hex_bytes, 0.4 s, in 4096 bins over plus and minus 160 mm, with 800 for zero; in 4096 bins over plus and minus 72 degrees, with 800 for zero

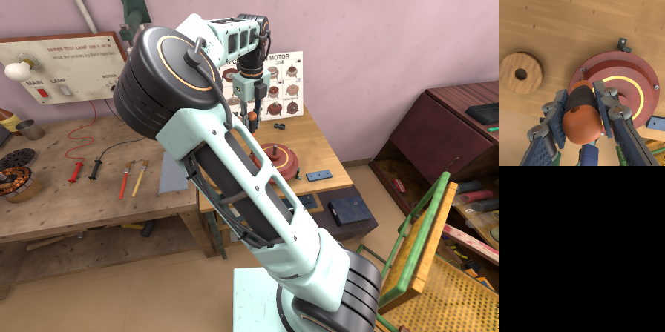R 6 451 541, 0 100 0, 77 0 63, 31. Base. Camera 669, 0 78 62, 100 0 0

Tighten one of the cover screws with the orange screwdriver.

7F37F87BB8058054D2FDB800800800
